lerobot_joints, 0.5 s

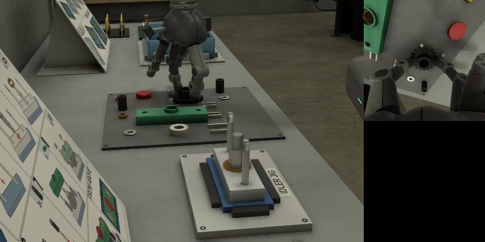R joints 10 19 -5 118 -10 50 25, 506 -114 897, 0 1 -100, 58 -82 0, 55, tips 0 -40 176, 30 123 159, 0 38 178, -30 123 158. Torso joints 695. Camera 372 994 1231, 12 -93 -35, -99 -12 -2
{"j1.pos": 10.3, "j2.pos": 19.1, "j3.pos": -4.9, "j4.pos": 117.9, "j5.pos": -10.5, "j6.pos": 50.4, "j7.pos": 24.7, "grip.pos": 36, "thumb_x.pos": 0.0, "thumb_y.pos": -40.5, "thumb_z.pos": 175.7, "index_x.pos": 30.3, "index_y.pos": 122.6, "index_z.pos": 158.9, "middle_x.pos": 0.0, "middle_y.pos": 37.8, "middle_z.pos": 178.2, "ring_x.pos": -30.3, "ring_y.pos": 123.2, "ring_z.pos": 158.4, "t1.pos": 695.4}

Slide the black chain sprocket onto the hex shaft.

{"j1.pos": 10.3, "j2.pos": 19.1, "j3.pos": -4.9, "j4.pos": 117.9, "j5.pos": -10.4, "j6.pos": 50.3, "j7.pos": 24.7, "grip.pos": 27, "thumb_x.pos": 0.0, "thumb_y.pos": -33.1, "thumb_z.pos": 175.7, "index_x.pos": 30.3, "index_y.pos": 124.6, "index_z.pos": 157.1, "middle_x.pos": 0.0, "middle_y.pos": 30.0, "middle_z.pos": 178.1, "ring_x.pos": -30.3, "ring_y.pos": 125.2, "ring_z.pos": 157.0, "t1.pos": 695.4}
